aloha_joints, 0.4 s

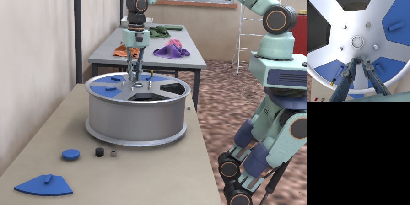R joints 31 56 52 90 -49 60 -86, 579 24 209, 0 0 -100, 85 53 0, 19. Torso joints 385. Base. Camera 432 1375 567, 4 -94 -33, -100 -6 5
[0.540, 0.969, 0.912, 1.570, -0.859, 1.044, -1.510, 0.13, 0.385, 0.000, 0.000, 0.000]

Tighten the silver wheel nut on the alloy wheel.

[0.441, 0.886, 0.732, 1.568, -0.684, 0.961, -0.673, 0.00, 0.386, 0.000, 0.000, 0.000]
